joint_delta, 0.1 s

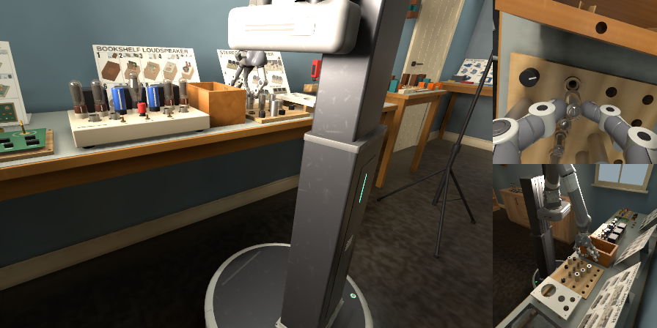R joints 55 37 21 128 -44 23 -3, 395 -246 927, 2 -1 -100, 100 -10 2, 14, tips 0 -21 175, 30 115 165, 0 16 177, -30 116 163. Torso joints 885. Base. Camera -289 625 1086, 57 -71 -41, -77 -64 4

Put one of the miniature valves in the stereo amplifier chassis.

R565432575508549580415486t500520491i500494504m500470485r500492505 B500500500
